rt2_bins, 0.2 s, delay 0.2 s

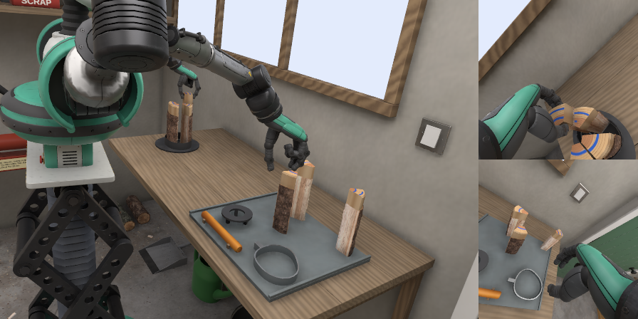R 415 -324 297, 1 -2 -100, 99 -11 1, 42, tips 15 18 125, 24 75 126, 7 75 125, -10 40 66, -21 39 60. L 497 573 231, 3 2 -100, -100 3 -3, 34, tips 15 -20 124, 24 -68 125, 6 -70 125, -10 -43 56, -22 -42 51. Base. Camera -74 -1015 643, 44 81 -38, 89 -43 11

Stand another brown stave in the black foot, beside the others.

0 128 128 128 128 128 128 144 128 128 128 128 128 128 128 128 128 128 128 128 128 128 128 128 128 124 128 128 128 203 128 128 128 128 128 128 128 128 128 128 128 128 128 128 128 128 128 128
